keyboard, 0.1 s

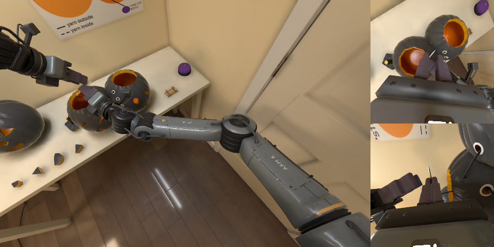R -366 407 350, -80 -3 61, 7 99 13, 2. L -361 365 357, 15 88 44, 99 -11 -12, 20. Base. Camera 632, 0 89 46, 100 0 0

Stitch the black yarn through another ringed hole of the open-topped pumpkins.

R> i1 l1 x2 L> a3 r2 s5 k2 q10 l5
